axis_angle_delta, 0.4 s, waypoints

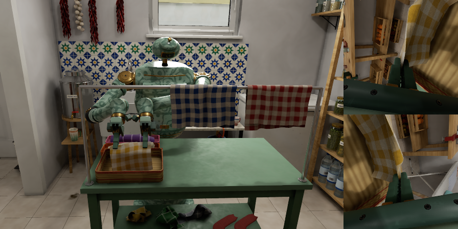R 630 -224 139, 72 0 -69, 69 1 72, 4. L 630 -94 142, 73 0 -68, -68 -1 -73, 4. Base. Camera 1602 -26 596, -95 5 -30, 4 100 2

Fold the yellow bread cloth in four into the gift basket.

right position: 0.0 -0.2 -0.5; rotation: -0.13 -0.98 -0.16 3.0; gripper: 0.4
left position: 0.1 0.4 -0.5; rotation: 0.27 -0.94 0.18 2.5; gripper: 0.4
base: 0.0 0.0 0.0
